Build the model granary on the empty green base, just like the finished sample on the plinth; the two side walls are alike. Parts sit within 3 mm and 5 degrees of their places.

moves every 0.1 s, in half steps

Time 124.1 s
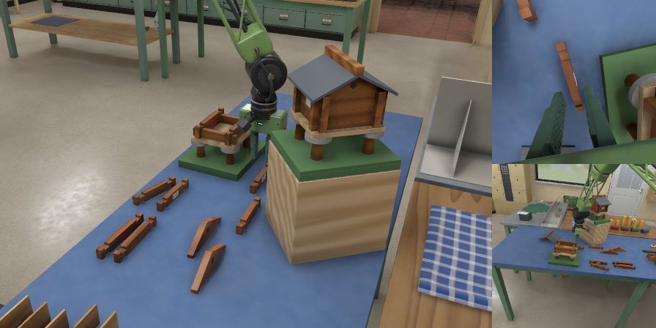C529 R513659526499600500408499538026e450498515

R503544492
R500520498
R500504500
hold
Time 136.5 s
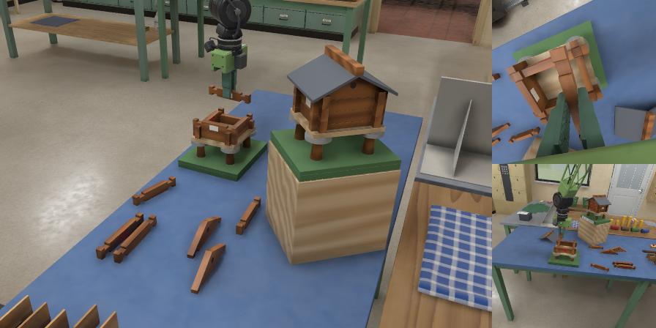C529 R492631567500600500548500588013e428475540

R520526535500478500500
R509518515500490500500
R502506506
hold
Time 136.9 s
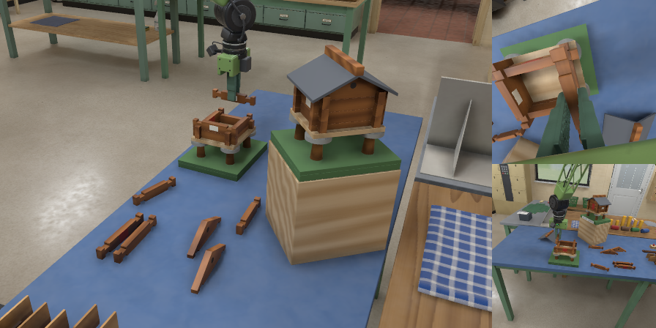C529 R494634571500600500541500591013e430479543

hold
R498520500
R498538498
R500542500
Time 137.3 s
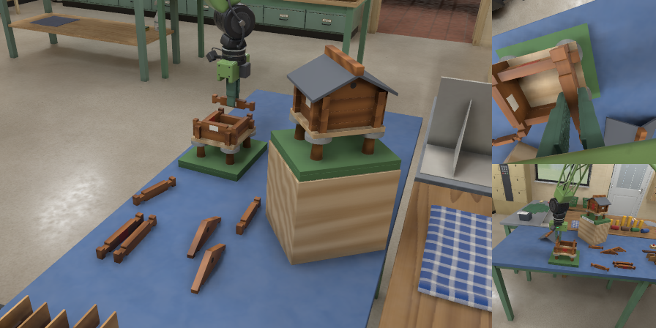C529 R494640571499600500542500591013e432482544

R500532500
R500522500
R500516500
R500516500
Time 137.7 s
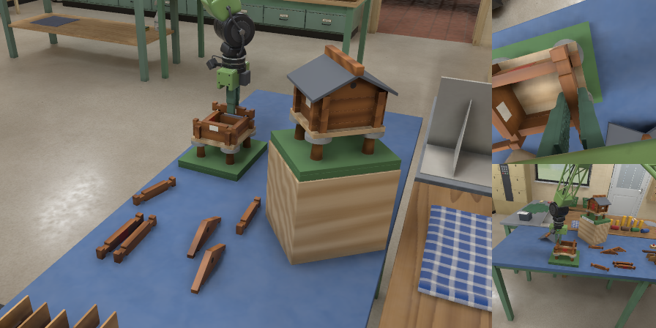C529 R494644571500600500542500591013e434485545

R500518500
R500514500
hold
hold
R500502500500500500510
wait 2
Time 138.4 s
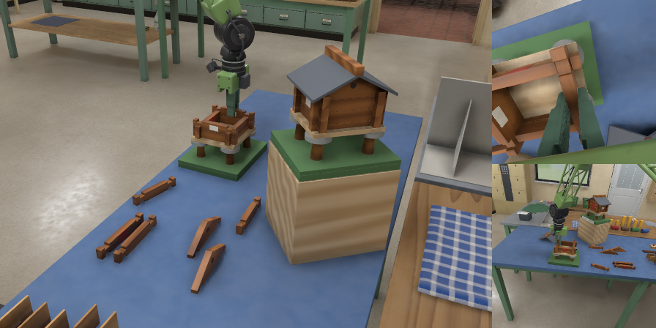C529 R494646571500600500542500591013e435487545

hold
hold
hold
hold
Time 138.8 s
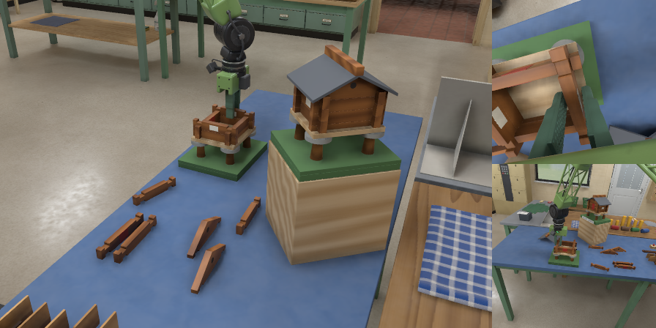C529 R494647571500600500542500591023e435487545

hold
R500496500
R498476498
R495454492500498500500
R483444479500492500500
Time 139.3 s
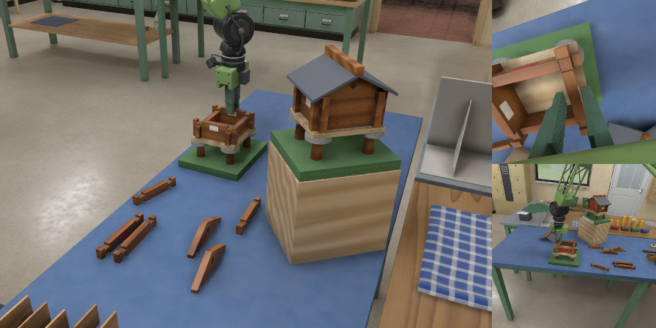C529 R493641570500600500541500591023e433483544

R467450462500482500500
R448468440500472500500
R432486423500462500500
R426504411500458500500
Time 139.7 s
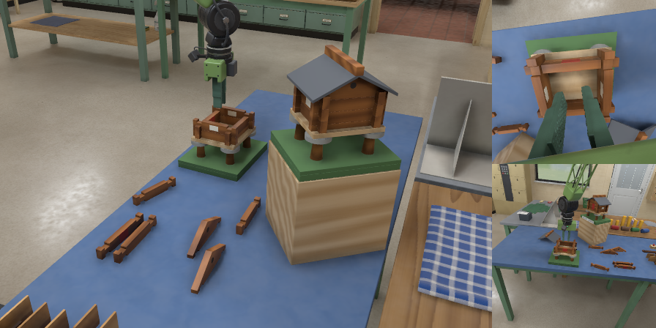C529 R483634558500600500522500598023e427472536

R421514409500456500500
R421520407500456502500
R425524405500456502500
R429524401498456500500
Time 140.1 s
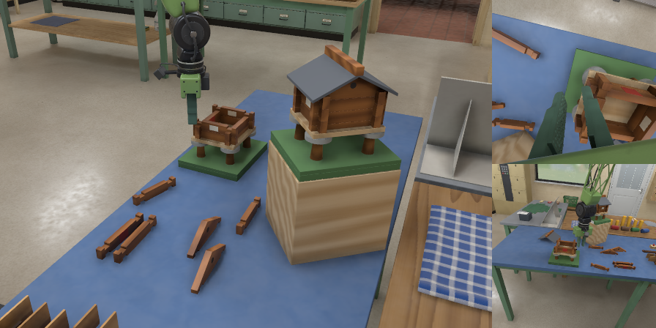C529 R467638537500600501489499599023e427467525

R433524398498456500500
R439522398500456502500
R444522394500456502500
R446522391500456500500
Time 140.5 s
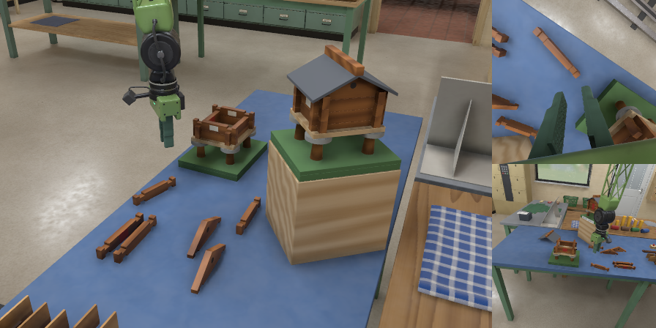C529 R453643514500600501457500590023e430467510

R450524391498456500500
R456524391498456500500
R460524391500456500500
R464522392500458500500
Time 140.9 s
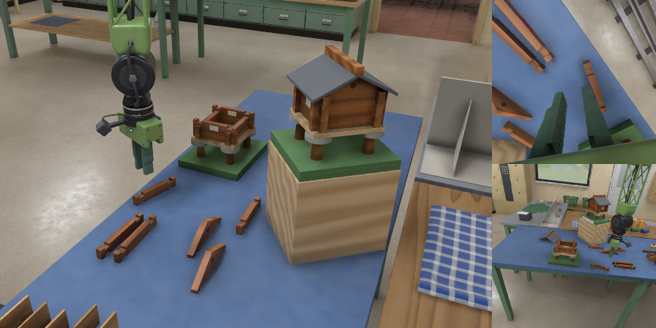C529 R444648490500600500430500571023e434470490

R469522396500460500500
R471530402498462500500
R471544406498464500500
R479552429500474500500
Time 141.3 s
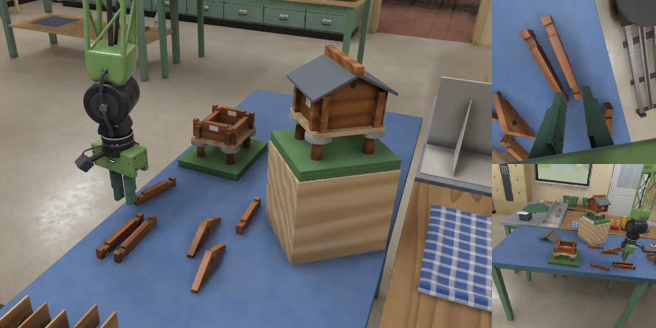C529 R437656468500600500412500548023e438477468

R487552459500486500500
R495536484
hold
hold
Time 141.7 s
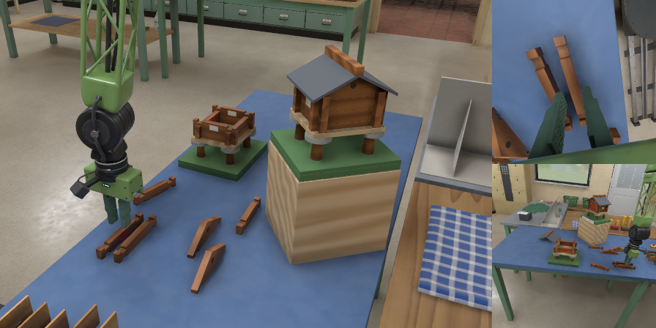C529 R436663463500600501409500542023e443485461

hold
hold
hold
R498520500
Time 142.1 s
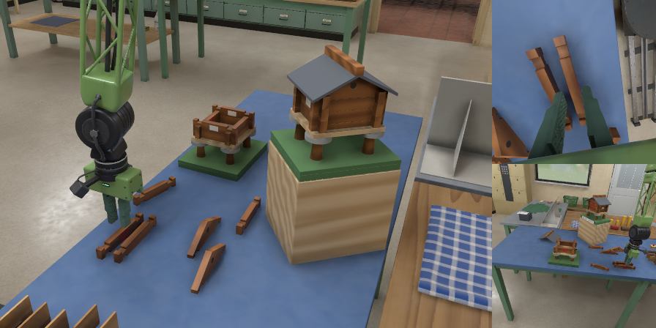C529 R436663463500600500409500542023e442484461

R498540498
R500544498500498502500
R500534500
R500522500
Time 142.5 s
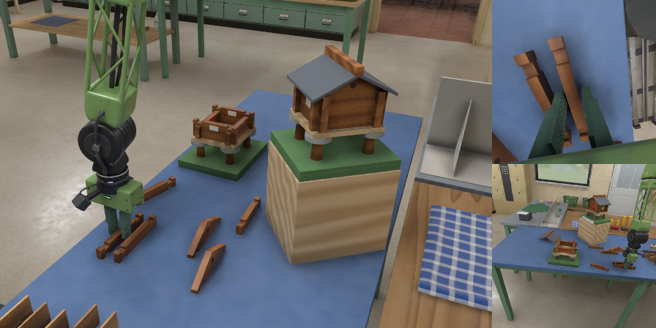C529 R435671463500600500409499541023e448493460

R502512500
hold
hold
R500500500500500500477
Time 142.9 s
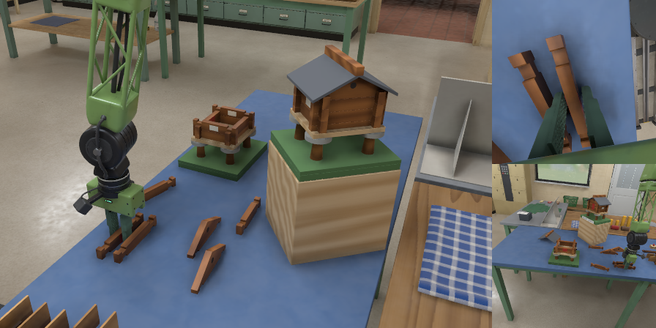C529 R436673463500600500409499541023e449495460

hold
hold
hold
hold
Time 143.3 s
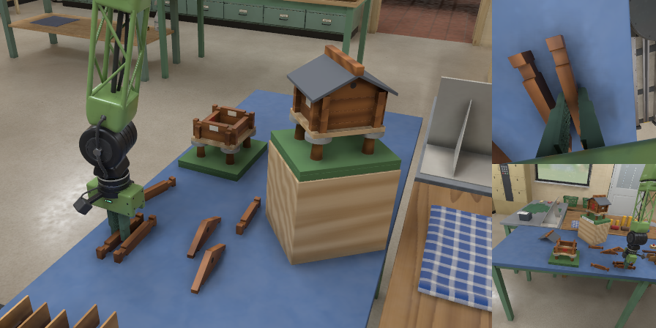C529 R436673463500600500409499541013e449495460

hold
R500478500
R502454502
R507428512
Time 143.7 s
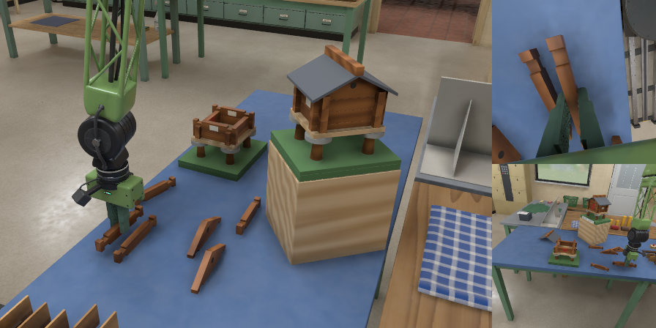C529 R436666463500600500409500541013e446489461

R518416525
R531416542
R542426557
R551442567
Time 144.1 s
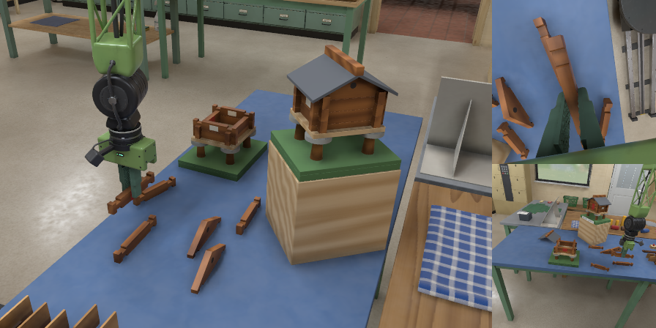C529 R443649473500600500409500541013e435472472

R555452574500500500500
R558464578
R560470582
R558474584
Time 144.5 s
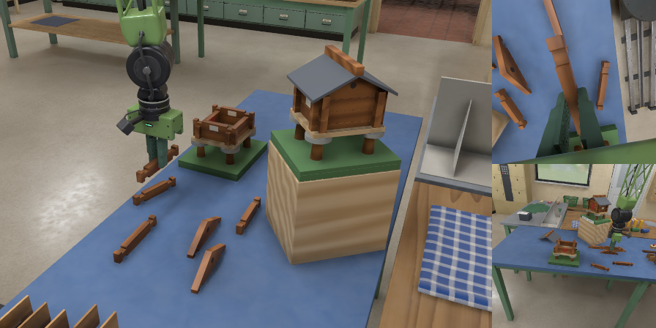C529 R456641491499600500409500541013e430465488

R554474586
R550474587
R546474589
R540474591
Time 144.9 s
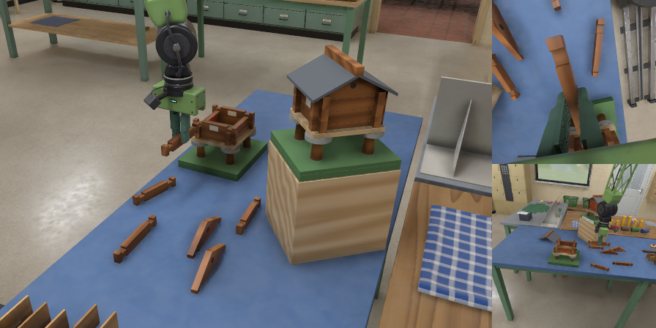C529 R466635510500600500409500541013e428463503

R539474594
R533474596
R529474598
R525474598
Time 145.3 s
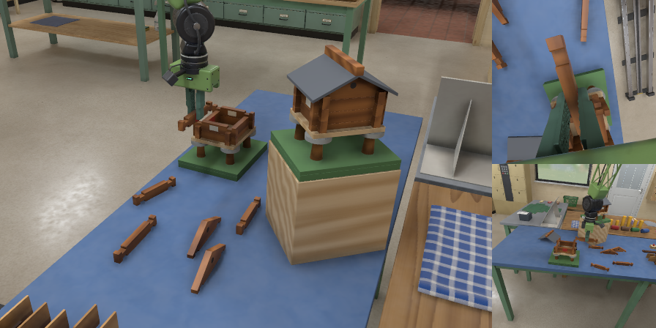C529 R472630531500600500409500542013e424462517

R523476599
R521478599
R519482599
R516494591
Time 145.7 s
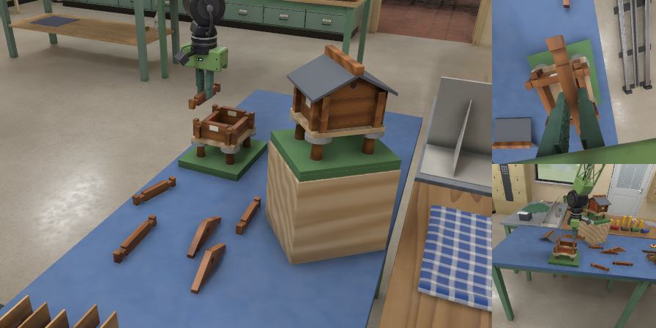C529 R476625553500600500409500541013e421463531

R514510579
R512528553
R506534528
R503522510
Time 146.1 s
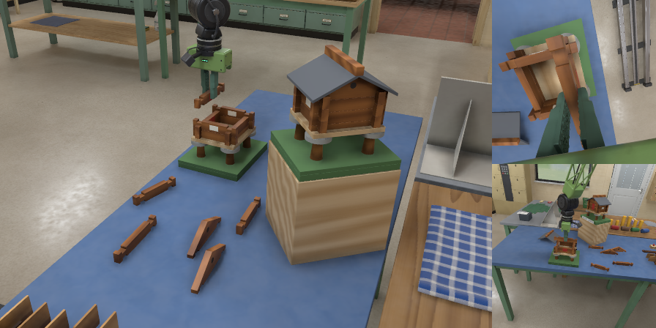C529 R478631563499600500409499542013e423468539

R500508502
hold
hold
hold
R498520498
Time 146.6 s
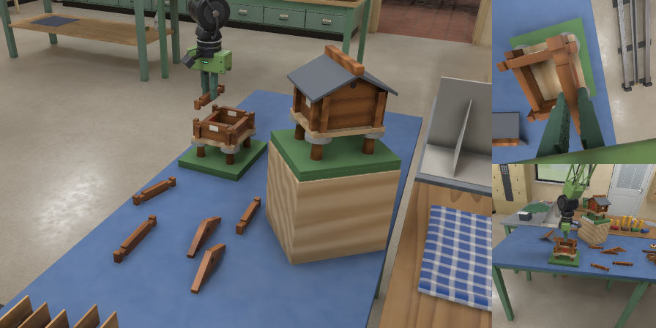C529 R478631563500600500409500541013e423469539

R498540498
R500542498
R500532498
R500522500
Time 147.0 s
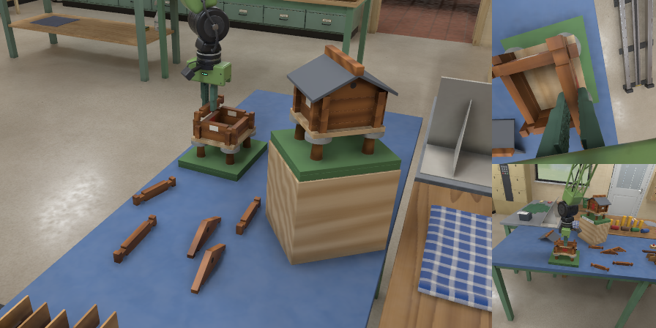C529 R478640562500600500409500541013e427474541

R500516500
R500514500
R500518500
hold
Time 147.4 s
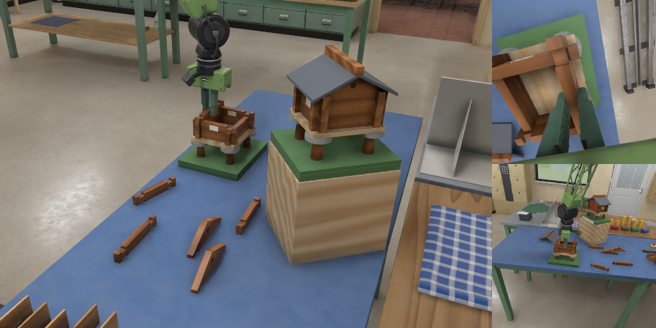C529 R478643562500600500409500541013e429477542

R500504500
hold
hold
R500502500500500500510
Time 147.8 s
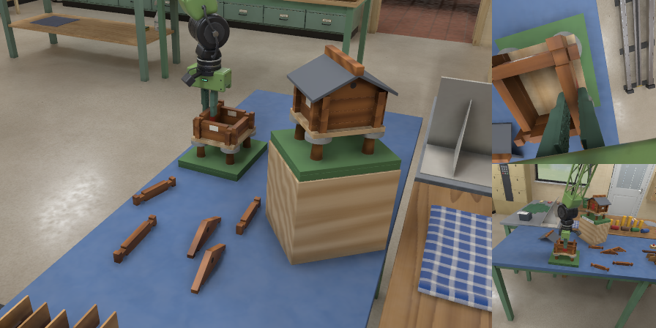C529 R478643562500600500409500541013e429477542

hold
hold
hold
R500496500
R500478498
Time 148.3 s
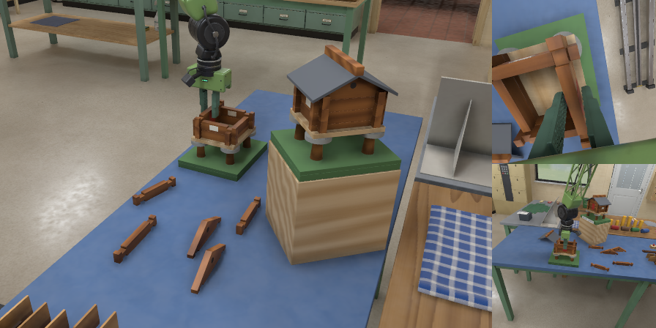C529 R478643562500600500409500541023e429477542

R500456494
R496448476
R495454456
R493472430
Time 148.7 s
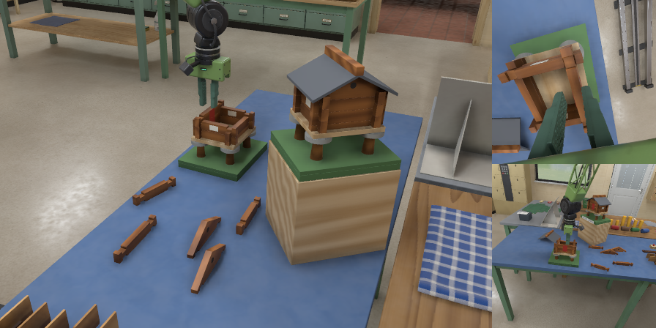C529 R477634557500600500409500541023e425470537

R492490410500498500500
R489510399
R489522397498498500500
R487526397
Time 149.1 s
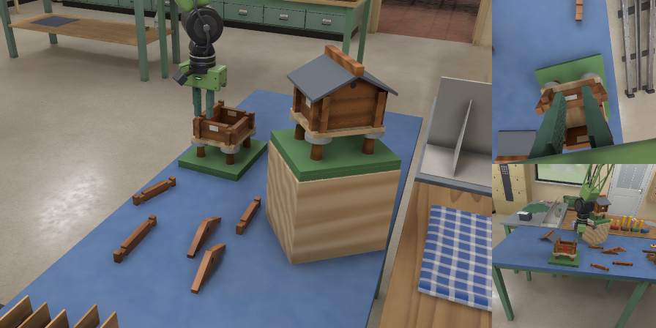C529 R476634536500600500408500540023e427467523

R485528399500498500500
R479530399
R475530400500500500503
R471530402498498500503
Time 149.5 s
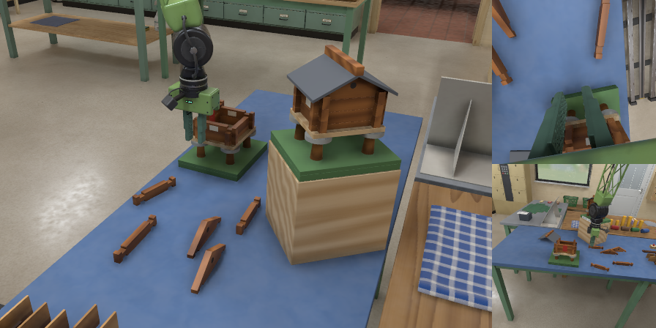C529 R472641514500600501408500539025e432469508

R467528402
R461528404
R455528407500500500500
R452530409500498500500
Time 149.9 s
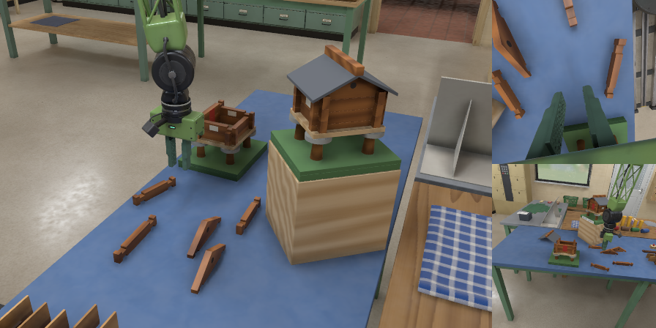C529 R464647493500600500408500538026e436472492

R450530411
R446530412
R446530414
R446532416500498500500
